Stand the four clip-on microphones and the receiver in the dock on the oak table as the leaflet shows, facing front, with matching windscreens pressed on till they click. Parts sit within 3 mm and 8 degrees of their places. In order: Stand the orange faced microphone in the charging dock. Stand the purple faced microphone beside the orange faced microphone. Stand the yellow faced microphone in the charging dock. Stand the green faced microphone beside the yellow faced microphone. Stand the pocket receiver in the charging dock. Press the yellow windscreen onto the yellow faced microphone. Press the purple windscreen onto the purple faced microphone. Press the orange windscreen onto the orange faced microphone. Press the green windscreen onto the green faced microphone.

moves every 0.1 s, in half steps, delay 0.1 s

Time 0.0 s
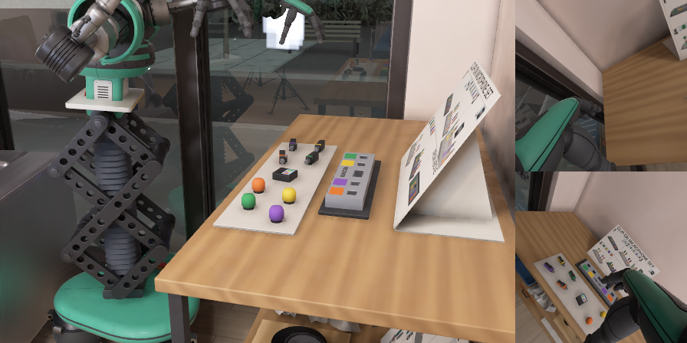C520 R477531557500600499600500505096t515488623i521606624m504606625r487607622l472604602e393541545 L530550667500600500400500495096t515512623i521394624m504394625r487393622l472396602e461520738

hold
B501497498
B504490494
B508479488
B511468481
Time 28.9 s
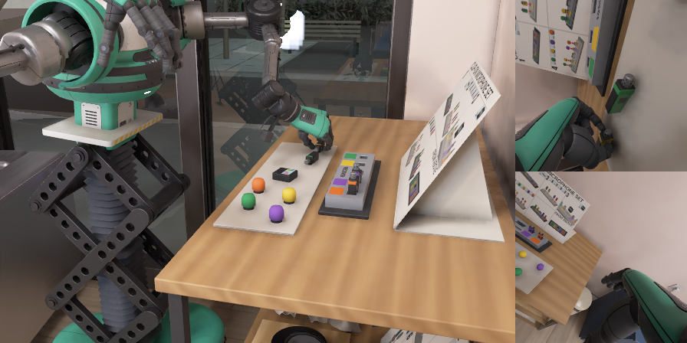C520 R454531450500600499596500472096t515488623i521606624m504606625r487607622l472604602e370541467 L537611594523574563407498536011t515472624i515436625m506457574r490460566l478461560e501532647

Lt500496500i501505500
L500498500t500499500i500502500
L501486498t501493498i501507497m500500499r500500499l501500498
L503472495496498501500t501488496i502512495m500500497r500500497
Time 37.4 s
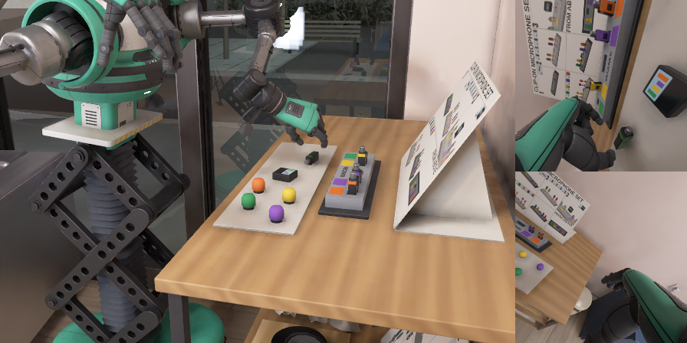C520 R454531450499600499596500472096t515488623i521606624m504606625r487607622l472604602e370541467 L529602569532575559412501547029t515484624i515423625m506456574r490460566l478461559e500529630

L500500500
hold
Lt500498500i500502500
L500510500501500502500t500495500i500504500
L501520502
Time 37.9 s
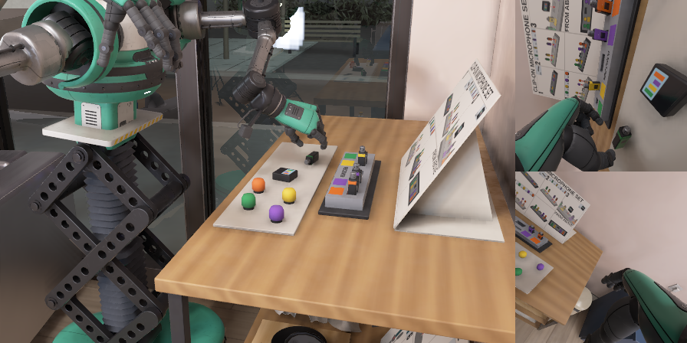C520 R454531450500600499596500472096t515488623i521606624m504606625r487607622l472604602e370541467 L529602569532574559412501547027t515482624i515425625m506456574r490460566l478461559e500530629

L501528502502500501500t500496500i500504500
L501530502502500501500t500497500i500504500
L501530502t499497500
L501526502t499497500i499503500
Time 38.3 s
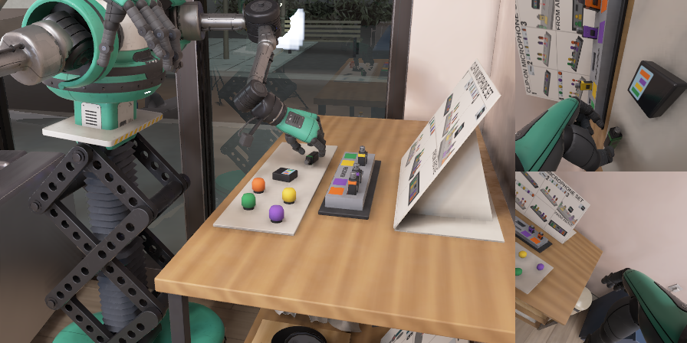C520 R454531450500600499596500472096t515488623i521606624m504606625r487607622l472604602e370541467 L529608569531574560412499547020t515478624i516430625m506456574r490460566l478461559e500533628

L500518500t500497500i500503500
L500512500t500497500i500504500
Lt500497500i500504500
Lt500497500i500504500
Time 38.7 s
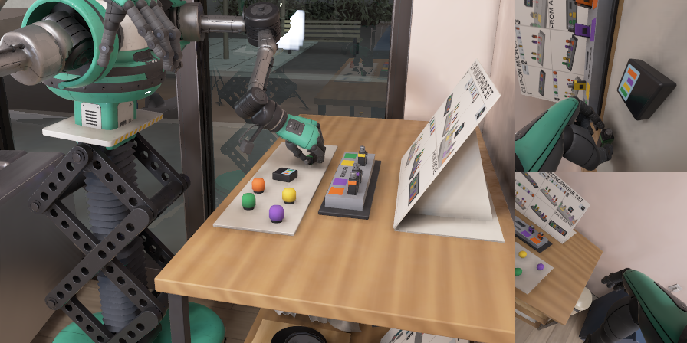C520 R454531450500600499596500472096t515488623i521606624m504606625r487607622l472604602e370541467 L530611570531574560412499547015t515474624i515433625m506456574r490460566l478461559e500534627

Lt500497500i500504500
Lt500496500i500504500
Li500504500
Lt500496500i500504500
